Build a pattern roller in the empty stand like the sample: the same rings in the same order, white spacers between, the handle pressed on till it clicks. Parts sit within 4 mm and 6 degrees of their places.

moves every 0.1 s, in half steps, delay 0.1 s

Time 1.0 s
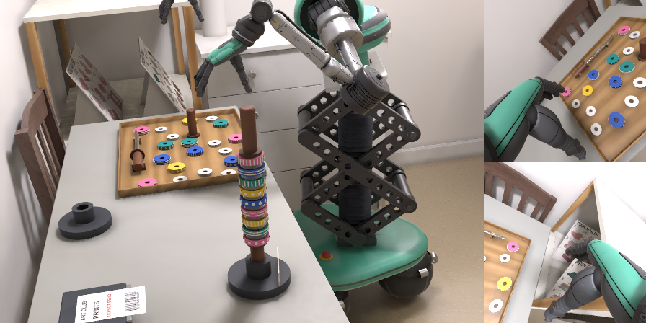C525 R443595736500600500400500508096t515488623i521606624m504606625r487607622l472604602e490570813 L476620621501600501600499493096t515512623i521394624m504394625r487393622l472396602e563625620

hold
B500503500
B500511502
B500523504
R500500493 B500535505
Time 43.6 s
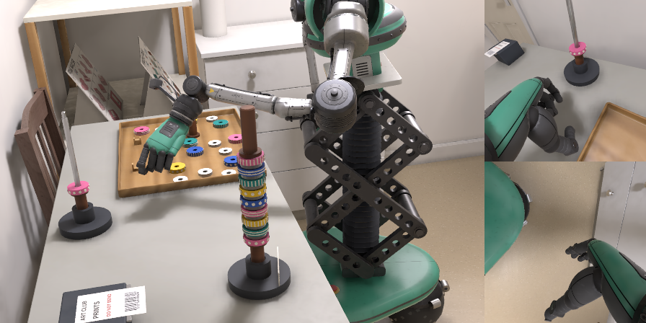C525 R567737780569570481442568545096t515488623i521606624m504606625r487607622l472604602e545609812 L432657590468593515545501589029t516484609i516423608m506456573r490459566l479460560e540619577

L571524584500508500500e538508500
L571524584502506501500e534510505
L570528582503506499500
L565534578501506498500
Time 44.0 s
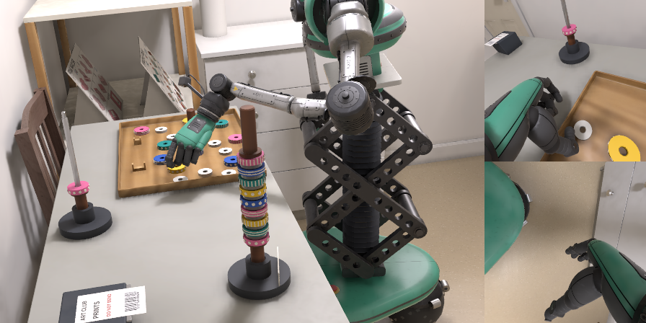C525 R567737780569570481442568545096t515488623i521606624m504606625r487607622l472604602e545609812 L447662607468593517549501587030t516484607i516422607m506456574r490460566l479461560e548621577

L553542564501506498500
L534544543
L518534521
L508518507
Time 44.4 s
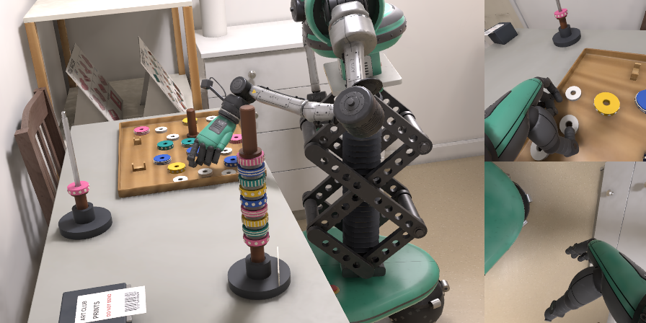C525 R567737780569570481442568545096t515488623i521606624m504606625r487607622l472604602e545609812 L458670620470594518552500585030t516485607i516422607m506456574r490460566l479461560e553625580

hold
hold
hold
L498520499500502500500t500496499i500505500
L498538499
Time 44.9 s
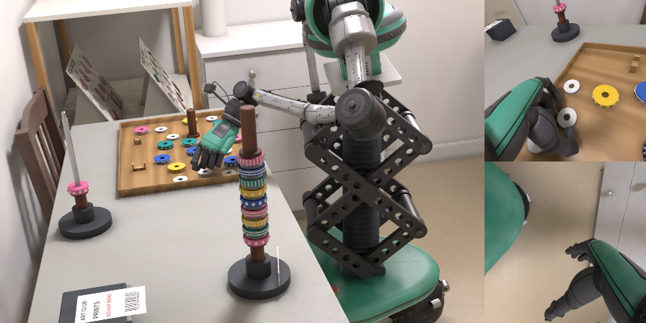C525 R567737780569570481442568545096t515488623i521606624m504606625r487607622l472604602e545609812 L459672621470594519552500585030t516485607i516422607m506456574r490460566l479461560e554626580

L500540500e503506503
L500522500t501495500i501505500
L500510500i501505500
hold
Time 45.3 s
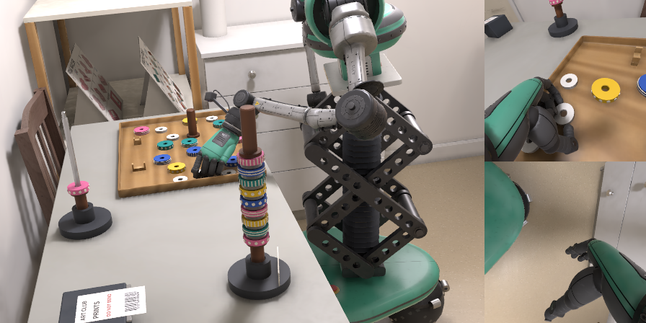C525 R567737780569570481442568545096t515488623i521606624m504606625r487607622l472604602e545609812 L459678621470593519553500585024t516481606i517428608m506456574r490460566l479461560e554627581

Li500505500
Lt499500500i500501499m500500499r500500499
Lt499497500i500503499m500500497r500500497l500500498
Ll501500497
Lt500496500i501505499m500500497r500500497
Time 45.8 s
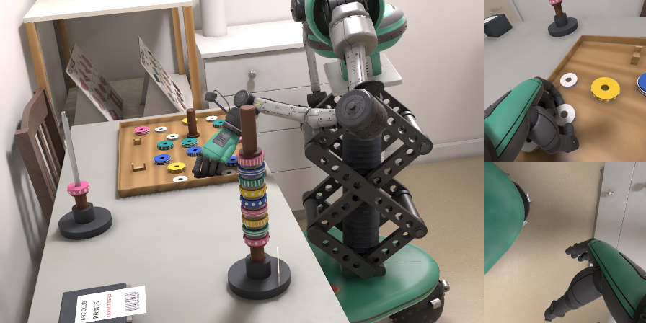C525 R567737780568570481442568545096t515488623i521606624m504606625r487607622l472604602e545609812 L459678622470593519553499585020t517479606i517431607m506456573r490460565l478461559e554627581

L497502497t499496500m500500497r500500497l501499497
L496484494m500500497r500500497
L490458491i501506498m500500497r500500497l500500498
L476430475499498502500t500497499i501505499m500500497r500500497l500500498
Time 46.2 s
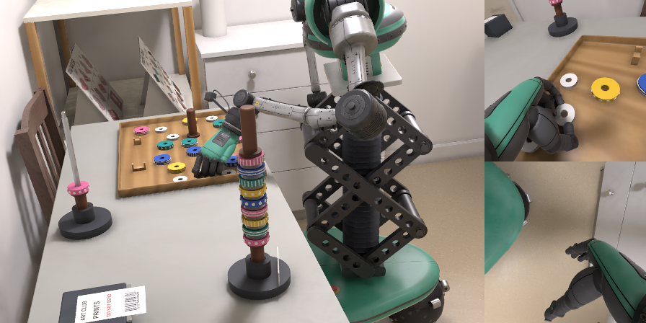C525 R567737780569570481442568545096t515488623i521606624m504606625r487607622l472604602e545609812 L459677621470594519553499585019t517478607i517431608m506456569r490460561l479460555e554627581

L462414460499496502500t500499499i500504499m500500497r500499498l500500498e473474481
L450412448500494500500i500503499l500499499e464472480
L445416444500494500500m500499500r499498500e461476485
L441418441500494500500m500500501r499499501l500500501e459480489
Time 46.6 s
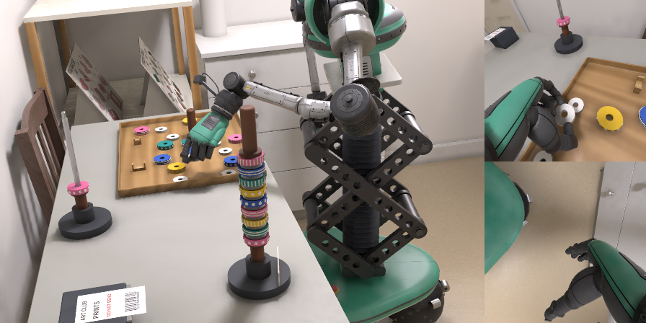C525 R567737780568570481442568545096t515488623i521606624m504606625r487607622l472604602e545609812 L452662614469593518551500586019t517478607i517431608m506456566r491459559l479460553e549622577

L442418439500494500500e458480493
L442418439500494500500e455480496
L444418440499494502500e453480497
L444420440499494502500e449480500
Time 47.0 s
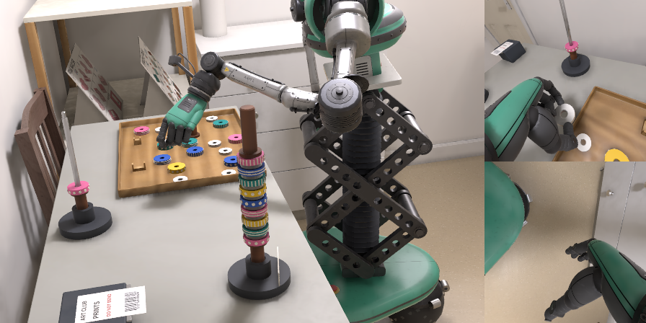C525 R567737780568570481442568545096t515488623i521606624m504606625r487607622l472604602e545608812 L440645602469593517547500588019t517478607i517431608m506456567r490458560l478460554e541618576

L442418439500494500500e446478504
L442418439500494500500
L444420440500494500500
L443420442499492502500
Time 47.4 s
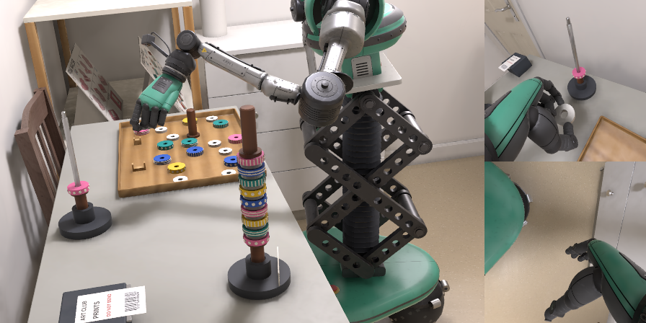C525 R567737780569570481442568545096t515488623i521606624m504606625r487607622l472604602e545608812 L428629590468593516543499590019t517478607i517431608m506456567r490458560l478460554e530613576

L441420441499492502500i501504499
L440422438497494501500t500498499i501505498
L439428434498494499500t500497499m500500499r500500499l500499499
L435442428i501506498m500499498r500499498l500499498
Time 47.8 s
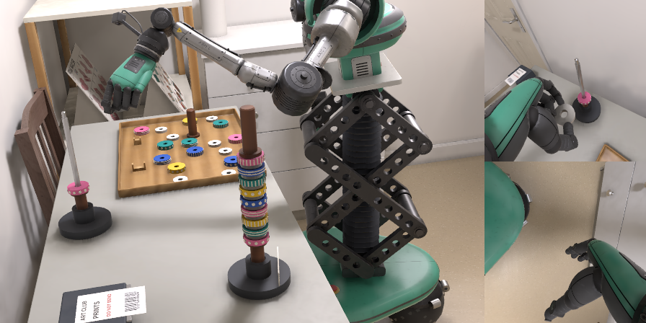C525 R567737780569570481442568545096t515488623i521606624m504606625r487607622l472604602e545609812 L416613578467593514539500592019t517478607i517431608m506456567r490458560l478460554e516607580

L431462427499496502500
L440480438m500499498r500499498l500499498
L454494454m500500498r500499498
L475500475
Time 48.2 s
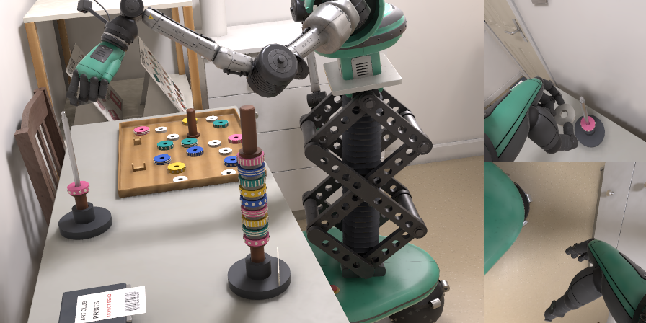C525 R567737780569570481442568545096t515488623i521606624m504606625r487607622l472604602e545609812 L402604564468594514537499593019t517477607i517431608m506455565r490458558l478459552e504598585

hold
Li500505499
Lt500499499i500503499m500500501r500500501
Lm500500502r500501502l501501502
